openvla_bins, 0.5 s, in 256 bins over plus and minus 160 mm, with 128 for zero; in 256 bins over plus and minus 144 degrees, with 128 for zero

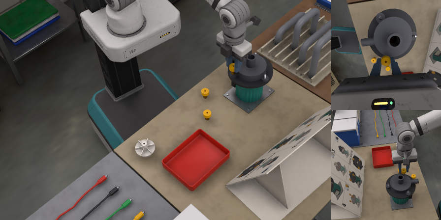R 223 -146 1617, 9 61 78, 65 56 -51, 26. Camera 1368, -9 -62 -78

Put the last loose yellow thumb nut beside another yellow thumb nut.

128 127 127 123 93 84 38
